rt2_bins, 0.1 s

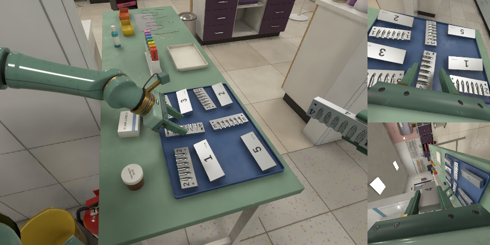R 539 -113 213, 50 86 -9, -5 -7 -100, 40. L 524 247 48, 46 -55 -70, -77 -64 0, 53. Camera 179 40 474, 60 34 -72, 49 -87 0

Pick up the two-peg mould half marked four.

0 128 128 128 128 128 128 185 129 127 123 128 128 128 133
